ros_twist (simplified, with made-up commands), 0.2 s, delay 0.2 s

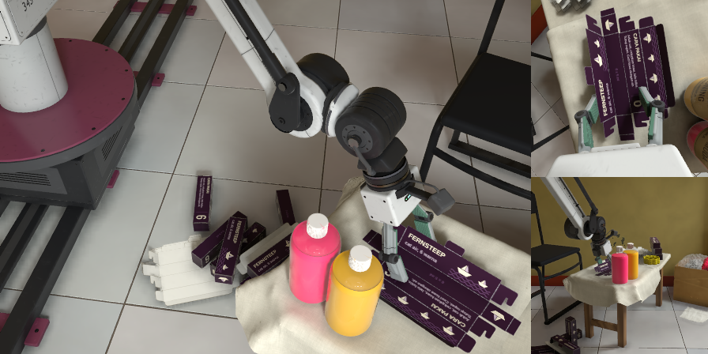R 853 -416 338, 39 -18 -90, -55 -83 -7, 71. Camera 699 -933 1028, -11 68 -72, 99 15 -1

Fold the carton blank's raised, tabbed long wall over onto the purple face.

twist: {linear: {x: -0.009, y: -0.014, z: 0.004}, angular: {x: 0.22, y: -0.15, z: 0.00}}
gripper: {position: 0.055}
